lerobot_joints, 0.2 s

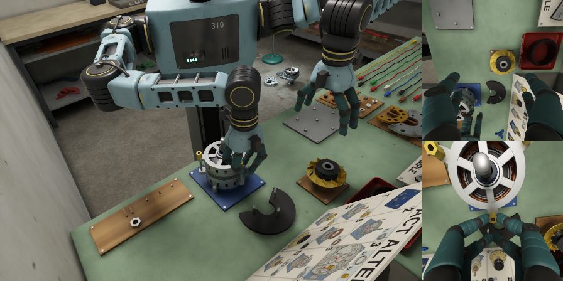R joints 88 7 -86 81 -93 93 141, 460 42 122, 0 0 -100, -38 92 0, 6, tips 18 -11 130, 19 12 130, -19 5 128, -19 -5 128. L joints 129 59 -116 114 -69 90 80, 423 241 220, 0 0 -100, 87 49 0, 108, tips 19 62 132, 19 -62 131, -19 -62 131, -19 63 131. Torso joints 701. Base. Camera 917 -51 611, -76 3 -65, 11 99 -9
{"right_j1.pos": 87.5, "right_j2.pos": 7.3, "right_j3.pos": -86.4, "right_j4.pos": 81.3, "right_j5.pos": -93.0, "right_j6.pos": 92.7, "right_j7.pos": 141.3, "right_grip.pos": 5, "right_thumb_x.pos": 18.1, "right_thumb_y.pos": -10.6, "right_thumb_z.pos": 129.8, "right_index_x.pos": 18.6, "right_index_y.pos": 11.7, "right_index_z.pos": 130.2, "right_middle_x.pos": -18.6, "right_middle_y.pos": 4.9, "right_middle_z.pos": 127.9, "right_ring_x.pos": -18.6, "right_ring_y.pos": -4.5, "right_ring_z.pos": 128.0, "left_j1.pos": 128.7, "left_j2.pos": 58.7, "left_j3.pos": -115.8, "left_j4.pos": 113.8, "left_j5.pos": -69.5, "left_j6.pos": 90.1, "left_j7.pos": 79.8, "left_grip.pos": 97, "left_thumb_x.pos": 18.8, "left_thumb_y.pos": 62.0, "left_thumb_z.pos": 131.5, "left_index_x.pos": 18.6, "left_index_y.pos": -62.5, "left_index_z.pos": 131.4, "left_middle_x.pos": -18.6, "left_middle_y.pos": -62.3, "left_middle_z.pos": 131.1, "left_ring_x.pos": -18.6, "left_ring_y.pos": 62.5, "left_ring_z.pos": 131.1, "t1.pos": 701.1, "forward.pos": 0.0, "left.pos": 0.0, "turn_left.pos": 0.0}

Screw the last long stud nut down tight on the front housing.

{"right_j1.pos": 87.6, "right_j2.pos": 7.7, "right_j3.pos": -86.4, "right_j4.pos": 81.5, "right_j5.pos": -93.4, "right_j6.pos": 93.0, "right_j7.pos": 154.1, "right_grip.pos": 0, "right_thumb_x.pos": 18.1, "right_thumb_y.pos": -11.6, "right_thumb_z.pos": 129.8, "right_index_x.pos": 18.6, "right_index_y.pos": 12.7, "right_index_z.pos": 130.2, "right_middle_x.pos": -18.6, "right_middle_y.pos": 5.9, "right_middle_z.pos": 127.9, "right_ring_x.pos": -18.6, "right_ring_y.pos": -5.5, "right_ring_z.pos": 128.0, "left_j1.pos": 128.6, "left_j2.pos": 58.7, "left_j3.pos": -115.8, "left_j4.pos": 113.8, "left_j5.pos": -69.5, "left_j6.pos": 90.0, "left_j7.pos": 79.8, "left_grip.pos": 97, "left_thumb_x.pos": 18.8, "left_thumb_y.pos": 62.3, "left_thumb_z.pos": 131.4, "left_index_x.pos": 18.6, "left_index_y.pos": -62.9, "left_index_z.pos": 131.2, "left_middle_x.pos": -18.6, "left_middle_y.pos": -62.8, "left_middle_z.pos": 131.8, "left_ring_x.pos": -18.6, "left_ring_y.pos": 62.9, "left_ring_z.pos": 131.5, "t1.pos": 701.2, "forward.pos": 0.1, "left.pos": -0.1, "turn_left.pos": 0.0}
